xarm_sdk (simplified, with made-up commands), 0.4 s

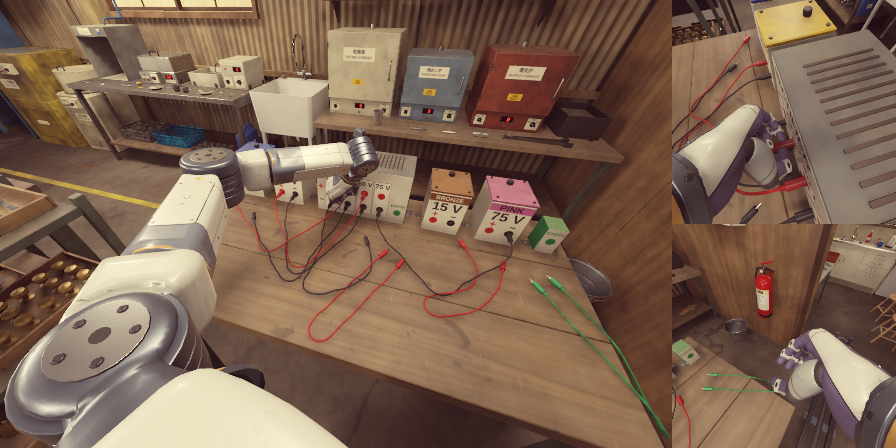R 526 -288 302, 42 28 -86, 55 -84 0, 22, tips 15 29 124, 21 65 126, 4 65 125, -12 66 122, -28 68 109. L 653 435 89, 53 -5 -85, 39 -87 29, 0, tips 15 -36 106, 19 -57 109, 7 -45 63, -10 -43 56, -22 -41 51. Base. Head 39 41. Camera 117 53 544, 59 47 -66, 62 -78 0
right.set_servo_cartesian([526.0, -288.1, 302.2, -179.8, -30.4, 33.2])
right.set_gripper_position(191)
right.move_thumb(15.1, 28.7, 124.4)
right.move_index(21.0, 65.2, 125.7)
right.move_middle(4.1, 65.3, 125.0)
right.move_ring(-12.4, 66.2, 121.8)
right.move_little(-27.5, 67.8, 109.2)
left.set_servo_cartesian([653.0, 435.0, 88.6, 160.9, -26.2, 32.7])
left.set_gripper_position(4)
left.move_thumb(14.8, -35.6, 105.6)
left.move_index(18.8, -57.1, 108.8)
left.move_middle(6.5, -45.0, 62.7)
left.move_ring(-10.0, -43.2, 55.9)
left.move_little(-22.3, -41.5, 50.8)
base.move(0.0, 0.0, 0.0)
head.move(38.6, 41.2)

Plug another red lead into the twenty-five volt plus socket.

right.set_servo_cartesian([525.2, -288.8, 302.3, -179.8, -30.4, 33.2])
right.set_gripper_position(189)
right.move_thumb(15.0, 28.4, 124.4)
right.move_index(21.0, 65.1, 126.0)
right.move_middle(4.1, 64.8, 125.5)
right.move_ring(-12.5, 66.4, 121.8)
right.move_little(-27.4, 67.7, 109.2)
left.set_servo_cartesian([644.2, 435.6, 98.6, 161.8, -26.0, 32.5])
left.set_gripper_position(129)
left.move_thumb(15.7, -26.6, 106.6)
left.move_index(17.2, -68.2, 107.2)
left.move_middle(6.6, -43.9, 68.2)
left.move_ring(-10.0, -41.2, 58.9)
left.move_little(-21.3, -40.5, 54.3)
